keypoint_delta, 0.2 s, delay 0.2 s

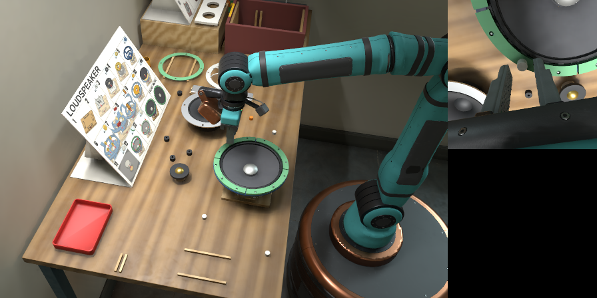R 45 903 891, 0 100 0, -19 0 -98, 28. Base. Camera 1848, 2 73 68, 100 -3 0

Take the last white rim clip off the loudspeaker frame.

R499513500500500500500500500 B500500500
